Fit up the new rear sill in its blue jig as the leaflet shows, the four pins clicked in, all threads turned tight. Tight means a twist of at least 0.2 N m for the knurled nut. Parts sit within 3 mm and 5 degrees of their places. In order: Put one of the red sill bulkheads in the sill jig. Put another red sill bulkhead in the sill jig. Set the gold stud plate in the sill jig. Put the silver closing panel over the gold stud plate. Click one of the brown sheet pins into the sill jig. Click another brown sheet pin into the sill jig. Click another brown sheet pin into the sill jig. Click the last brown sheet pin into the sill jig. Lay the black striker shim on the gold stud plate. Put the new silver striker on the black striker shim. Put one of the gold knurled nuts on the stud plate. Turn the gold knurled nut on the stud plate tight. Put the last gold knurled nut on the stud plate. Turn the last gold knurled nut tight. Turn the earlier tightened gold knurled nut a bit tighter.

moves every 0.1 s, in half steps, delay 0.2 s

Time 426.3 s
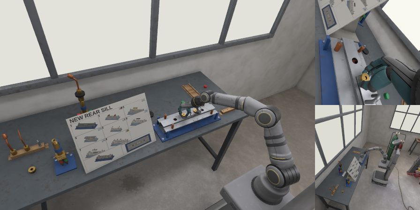C542 R557716465500600500414500551017t512523605i520552605m505553605e635650400

R497498501500538500500i498485494
R497498501500538500500
R497498501500538500500
R499498502500538500500
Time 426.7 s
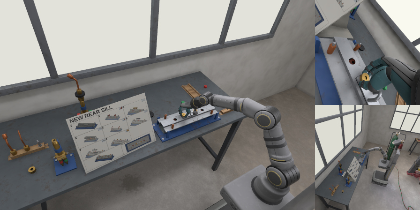C542 R557716465500600500425500567017t512523605i520552605m504553605e631647396

R499498502500538500500
R499498502500538500500
R499498502500540500500
R499498502502540501500
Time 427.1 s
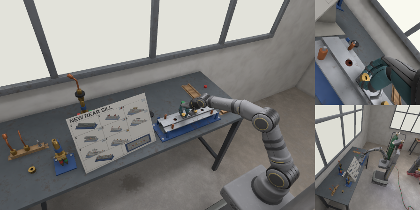C542 R557716465500600500441500580017t510523604i520552605m504553605e627646392

R499498502502540501500
R499498502500538500500
R499498502500538500500t509531487
R499498502500536500500
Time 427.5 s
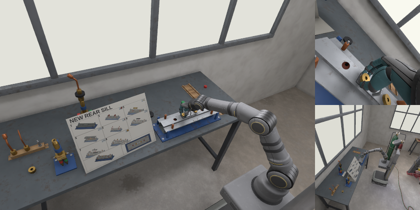C542 R557716465499600500459500591017t509523604i520551605m505553605e622646388

R499498502500528500500
Rt506527489i498489496
Rt505522492i498492497m500487495
Rt505525490i498491496m500486494
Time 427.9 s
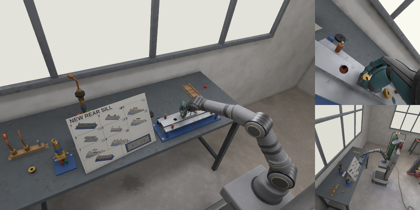C542 R556716465500600500476500597015t513524604i520550604m505554605e617648385

R504498502t505528488i498489496m500485493
Rt504529487m500484492
Rt502515495i499494498m500492497
Rt500499500i500500499m499500500
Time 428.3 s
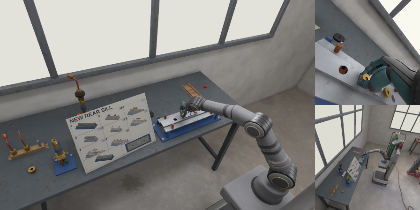C542 R556716465500600500477500597015t514524604i519550605m506554605e617648385

Ri500501500m499501500
Rt500499500i500502500m499502500
R502498501t500499500i500502500m499502500
Rt500498500i500503500m499503500
Rt500494500i500508501m500506500
